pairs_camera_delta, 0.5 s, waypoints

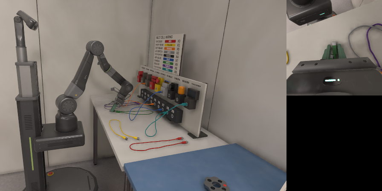R -248 114 1452, -55 82 14, -14 -26 96, 22. Base. Camera 1328, 7 -97 -25

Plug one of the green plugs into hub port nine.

position x=+9 y=+1 z=+1 rotation rx=+0.0 ry=+0.4 rz=-0.1 grip=-22 | base forward=+0 left=+0 turn_left=+0.0
